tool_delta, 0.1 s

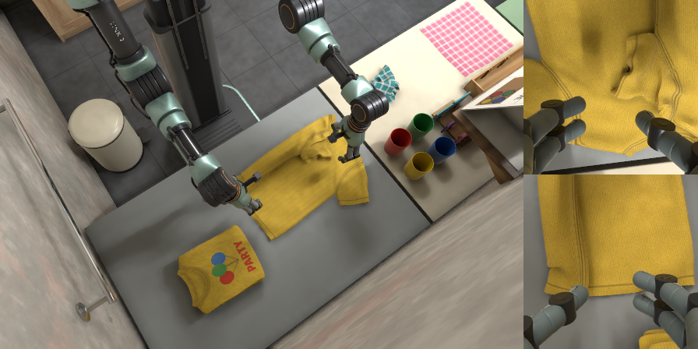R -29 1089 315, 28 94 19, 56 0 -83, 40, tips 0 -29 145, 12 28 147, -12 28 147. L 247 1094 470, -13 99 -5, -42 -1 91, 45, tips 0 31 145, 12 -31 147, -12 -30 147. Base. Camera 1197, 1 94 33, 100 -1 0

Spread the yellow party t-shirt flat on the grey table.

R500500500500500500501t500500500i500500500m500500500 L498493497501500501501t500501500i500500500m500501500 B500500500
